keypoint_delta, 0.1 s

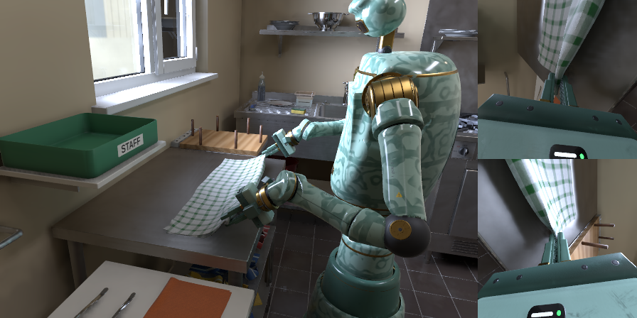R 131 487 1429, -78 59 19, -57 -81 15, 4. L -19 488 850, -78 59 21, 58 81 -15, 12. Base. Camera 1413, 1 34 94, 100 -3 0

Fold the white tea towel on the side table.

R517515496495493501501500500 L517514496491489502505508499
